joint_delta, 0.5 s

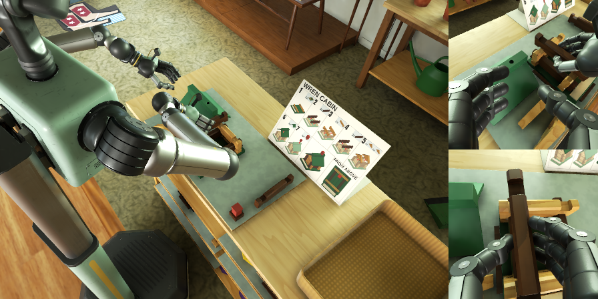R joints 43 18 -87 100 17 -104 163, 526 -49 136, 58 -36 -73, -28 -93 23, 16, tips 0 -18 144, 23 16 146, 0 16 147, -23 17 146. L joints 21 56 -32 114 -47 -6 145, 539 144 240, 42 -69 -59, -85 -52 0, 36, tips 0 28 145, 23 -26 147, 0 -26 147, -23 -26 147. Torso joints 891. Base. Camera -156 -684 1181, 48 38 -79, 64 -77 2

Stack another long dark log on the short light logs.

R513491456471554510485485t500520491i500488495m500487496r500490496 L500500500501500500500500t500500500i500500500m500500500r500501500 B500500500
